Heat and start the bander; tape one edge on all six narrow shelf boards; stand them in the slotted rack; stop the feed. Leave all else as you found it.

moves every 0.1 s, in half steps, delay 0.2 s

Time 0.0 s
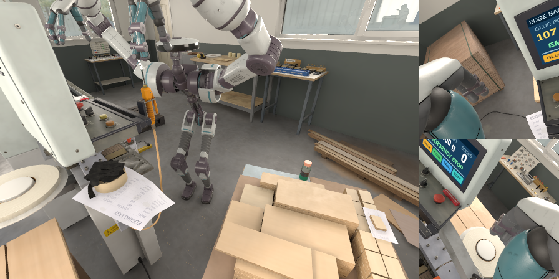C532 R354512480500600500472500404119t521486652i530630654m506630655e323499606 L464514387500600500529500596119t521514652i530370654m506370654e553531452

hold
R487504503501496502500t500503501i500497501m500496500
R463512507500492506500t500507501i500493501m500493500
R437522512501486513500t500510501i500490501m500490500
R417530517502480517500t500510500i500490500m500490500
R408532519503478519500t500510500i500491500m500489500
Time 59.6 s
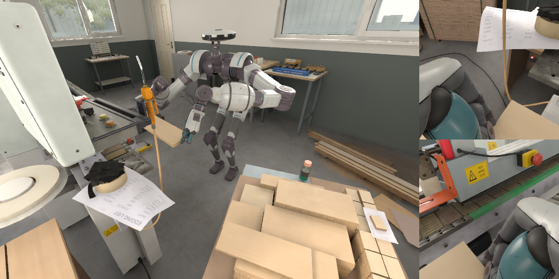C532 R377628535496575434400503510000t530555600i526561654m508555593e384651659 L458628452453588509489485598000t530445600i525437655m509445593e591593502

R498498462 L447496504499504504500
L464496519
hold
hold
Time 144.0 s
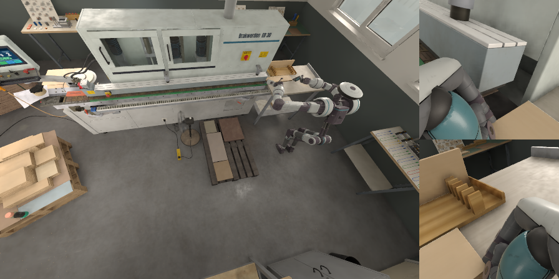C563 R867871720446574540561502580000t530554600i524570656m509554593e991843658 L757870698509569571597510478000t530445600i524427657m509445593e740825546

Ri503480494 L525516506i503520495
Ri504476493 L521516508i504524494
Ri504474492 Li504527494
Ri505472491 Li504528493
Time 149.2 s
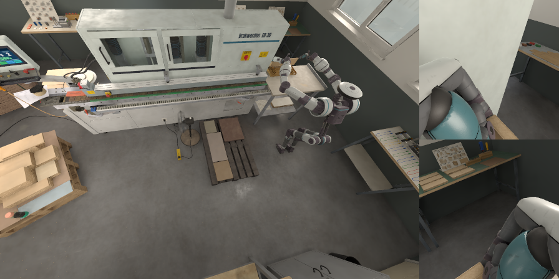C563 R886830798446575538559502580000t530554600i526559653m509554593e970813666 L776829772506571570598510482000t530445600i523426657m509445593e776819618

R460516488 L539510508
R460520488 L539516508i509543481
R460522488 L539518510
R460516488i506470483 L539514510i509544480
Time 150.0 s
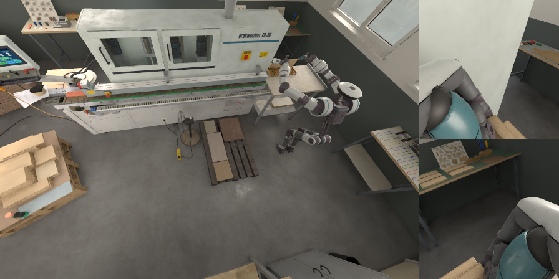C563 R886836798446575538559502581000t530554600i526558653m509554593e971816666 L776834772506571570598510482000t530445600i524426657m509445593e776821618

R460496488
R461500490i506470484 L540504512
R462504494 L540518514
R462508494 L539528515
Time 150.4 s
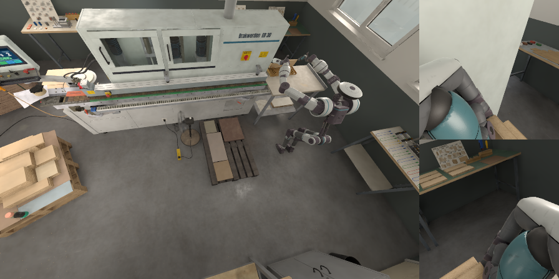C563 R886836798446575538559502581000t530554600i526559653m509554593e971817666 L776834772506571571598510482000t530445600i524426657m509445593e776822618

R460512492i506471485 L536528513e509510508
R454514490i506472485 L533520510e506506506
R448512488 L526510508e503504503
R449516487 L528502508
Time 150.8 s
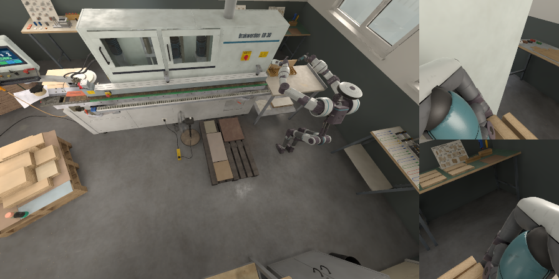C563 R886839799446575538559502581000t530554600i526559653m509554593e970818666 L776841773506571570598510482000t530445600i524427657m509445593e776824618

R456522487
R463520489i506472485
L541492510
Ri506473485
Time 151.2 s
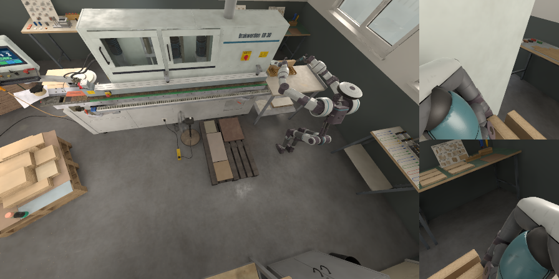C563 R885843798446575538559502581000t530554600i526559653m509554593e969820666 L774843773506571570598510482000t530445600i524427657m509445593e776825617

L539494508
Ri506473486
R465502490i506471485 L535502510
R471510495 L531512511
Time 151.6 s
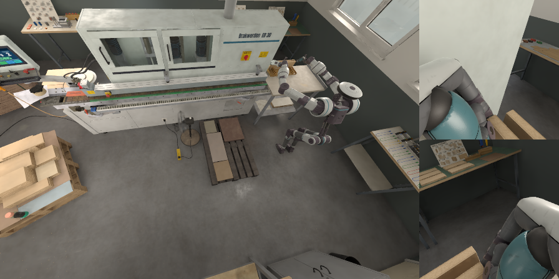C563 R885844799446575538559502581000t530554600i526559653m509554593e969820666 L775843773506571570598510482000t530445600i524427657m509445593e776825617

R478516499i506472485 L527518512
R479514501 L525516513
R485514505i505475487 L515518514
R491512511 L504516518
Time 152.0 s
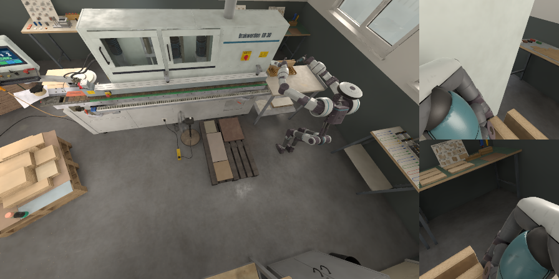C563 R886845799445575538559502581000t530554600i527555652m509554593e969822666 L774844773506570571598510482000t530445600i525433656m509445593e776826617

R501510516i504481489e490494501 L496512518i508536481
R511508520t500502499i504480489e491492503 L491506518i507531482
R516498518i503484491e496490501 L489496512
R519484513 L489484506
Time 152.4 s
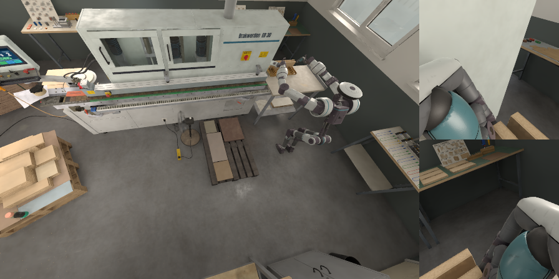C563 R888847802444574537558502582000t530552601i528548649m509554593e968821666 L770846775508570571598509480000t530446600i527450650m509445593e777826618

R520458502t500503499i500498499 L494456496i505519488
R513428487t500502500i499506502 L504426486i504516490e488464496
R508416461i499508503 L511414463t500497499i504515491
R511424431t500502499i498510503 L518420433t500498500i501504497
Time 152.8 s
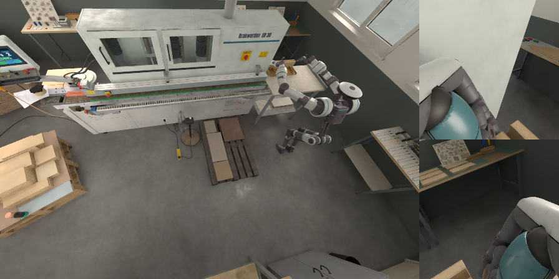C563 R891842804444574537557502582000t530552601i528549649m509554593e970817666 L768841776509570571597509479000t530448601i529456647m509445593e776823618

R526450426t500502499i499507503e589496488 L527450428497502499500i499494502
R541476440e584500487 L539474447493506498500i498490504
R560498451498502501500i500501501e587506482 L558494460489510497500t500498500i497486506
R575506448498504501500e599512474 L575500458486512496500t500499499i498490504
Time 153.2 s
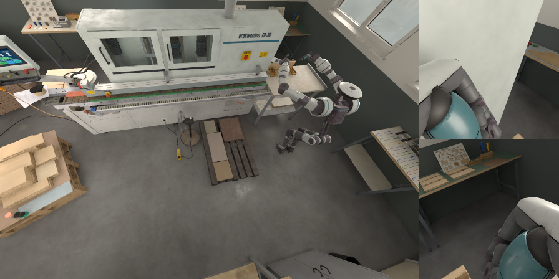C563 R895828791445574538558501582000t530554600i526560653m509554593e986815664 L772827764509570571597509478000t530447601i528452648m509445593e768819610

R585502438498504501500 L585498451484514495500t500498499
R589496431 L587492446484516495500t500499499i500499501e491486490
R588496429498502501500 L587492444484516495500e491484490
R587498431498504501500 L587494446484516495500e494488494
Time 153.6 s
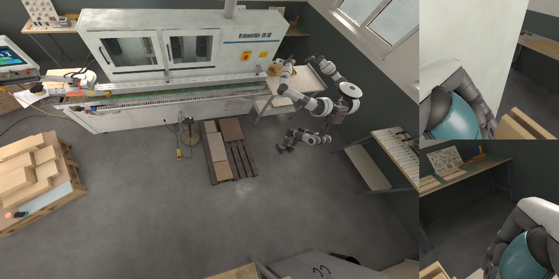C563 R910828780445574540560502580000t530555600i526561654m509554593e999818658 L788827754517576563595504469000t530446600i526440653m509445593e765818607

R586504434497504499500 L588500448483516493500e497490497
R586502436497504499500 L588498448483516493500
R589500433498504501500 L588496448484516495500
R589498431498504501500e586500440 L590494447482518496500
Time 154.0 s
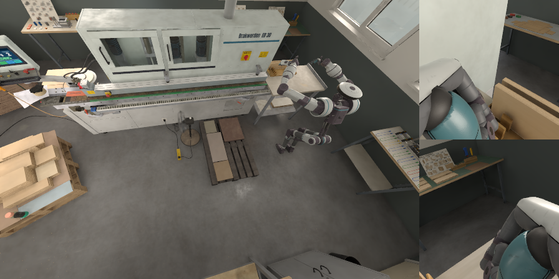C563 R928827766447574541562501578000t530555600i526561654m509554593e999820648 L806826742525581553591498459000t530445600i526440654m509445593e764816605

R589500431497504499500e584492436 L588494448484516495500
R587500433497504499500e579492434 L584494449484516495500
R586502434498504501500e579492427 L570498458485514494500
R582500437 L555498469488510496500
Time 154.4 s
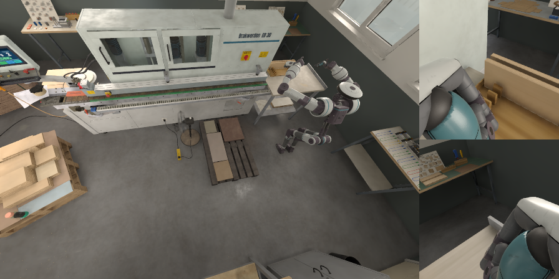C563 R946827752448574543565501576000t530555600i526561654m509554593e999819635 L824825731533585541586490450000t530445600i526440654m509445593e765815607

R572500445498502501500 L534500480
R556498458498502501500 L516500491496504499500
R532502475497502499500 L502500499
R511502490
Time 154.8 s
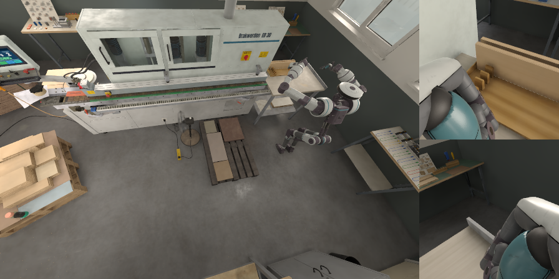C563 R962826739449574544567502574000t530555600i526561654m509554593e999818621 L834825724537587533583485446000t530445600i526440654m509445593e767814609

hold
hold
hold
hold
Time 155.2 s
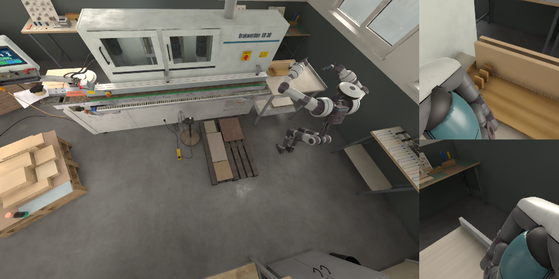C563 R964827737450574544567502574000t530555600i526561654m509554593e999818620 L834825725537587532582485446000t530445600i526440654m509445593e767814609

R500498500
R502498499 L501500497
hold
hold
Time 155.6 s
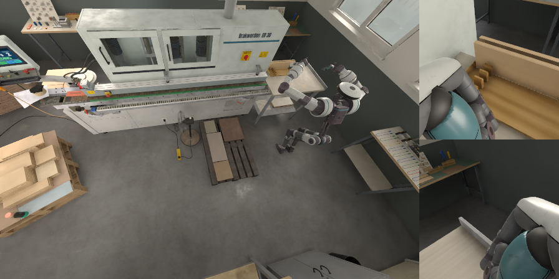C563 R964826737450574544567502574000t530555600i526561654m509554593e999818620 L834825724537587532582485445000t530445600i526440654m509445593e767814609

hold
hold
B499501502
B497503505
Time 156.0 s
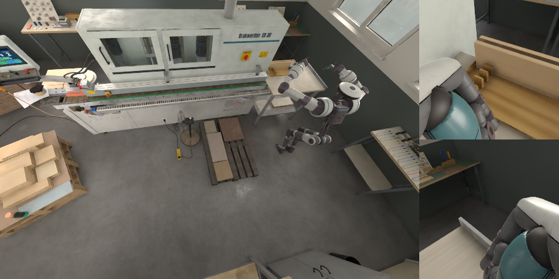C563 R965826737450574544567502574000t530555600i526561654m509554593e999818619 L835825724537587532582485445000t530445600i526440654m509445593e767814609

B495506508
L497498499 B493508512
B491511515
R497498499 B488513519
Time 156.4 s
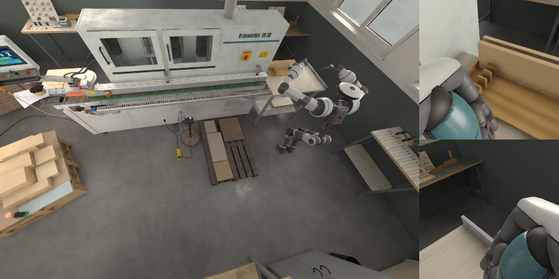C563 R960827736449574543566502575000t530555600i526561654m509554593e999818620 L830825722537587533583485447000t530445600i526440654m509445593e763814604

B486515521
B485516525
B483518528
B481521531
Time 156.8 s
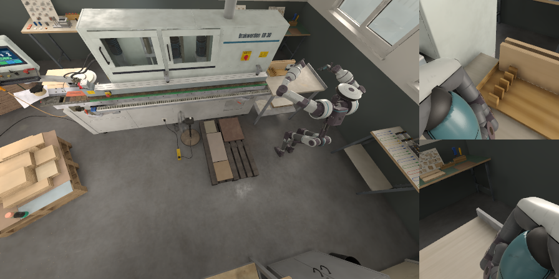C563 R943826733447574540562502579000t530555600i526561654m509554593e999818622 L814825711535587535586485452000t530445600i526440654m509445593e753814588

B479523534
B477525536
B475526539
B473528542
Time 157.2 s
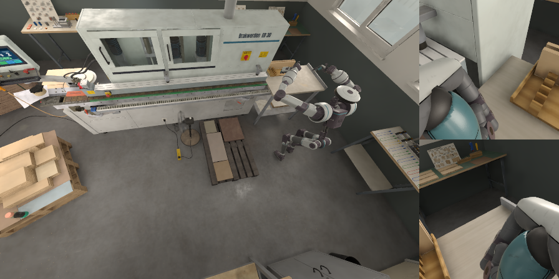C563 R916826725443574535554502584000t530555600i526561654m509554593e999818624 L789825692531587538590485460000t530445600i526440654m509445593e739814563

B472529545
B471531547
B469532549
B467534551
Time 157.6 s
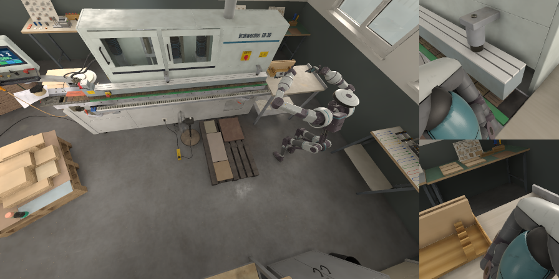C563 R880826711439574528544502590000t530555600i526561654m509554593e999818624 L759825662527587541595485471000t530445600i526440654m509445593e725814527

B466535553
B465536554
B464536556
B464537557
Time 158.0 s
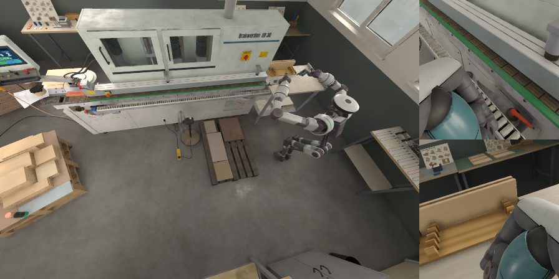C563 R840826688436574518530502595000t530555600i526561654m509554593e970818620 L728825622520587545598485485000t530445600i526440654m509445593e714814482

B463538559
B462539560
B461540561
B461540561
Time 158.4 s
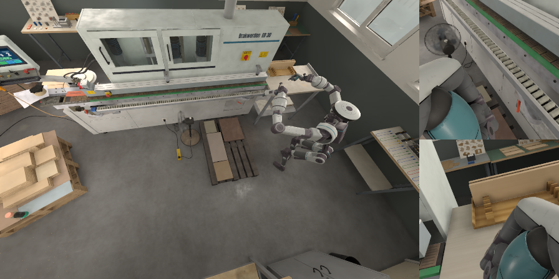C563 R800827656434575507514502599000t530555600i526561654m509554593e939818610 L700825572513587548599485502000t530445600i526440654m509445593e710814432

B460540561
B460540562
B460541562
B461541562
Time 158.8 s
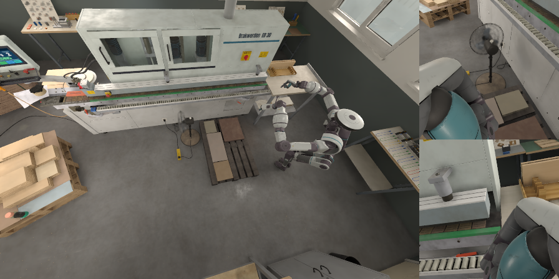C563 R764826615434575496496502600000t530555600i526561654m509554593e909818594 L681825514504587549597485519000t530445600i526440654m509445593e715814378

B461540562
B461540562
B461540561
B462539559
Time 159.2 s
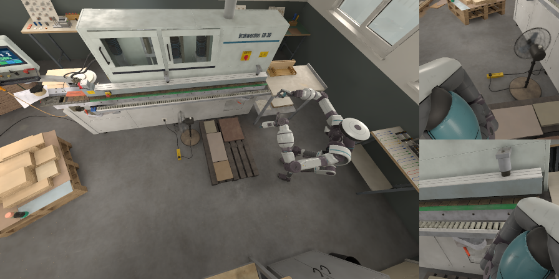C563 R735826567435575484478502598000t530555600i526561654m509554593e882818573 L671825453495587549592485536000t530445600i526440654m509445593e729814325

B462538558
B463537557
B464537556
B465536555
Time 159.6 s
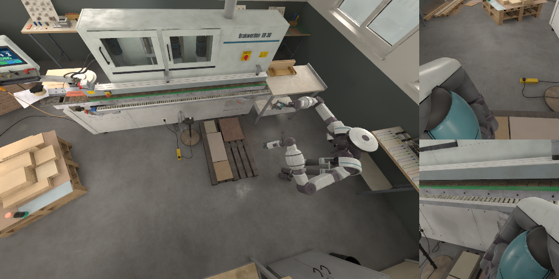C563 R717826518439575473462502592000t530555600i526561654m509554593e860818549 L673825395487587548584485551000t530445600i526440654m509445593e752814279

B466535553
B468533551
B469532549
B471531547
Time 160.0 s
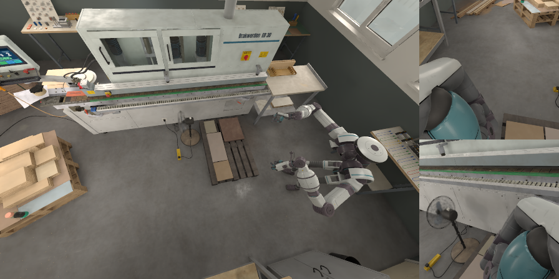C563 R707826470444575464448502585000t530555600i526561654m509554593e844818524 L683825342480587545575485564000t530445600i526440654m509445593e779814241

B472530544
L500500500 B474528542
B475526540
B477524537
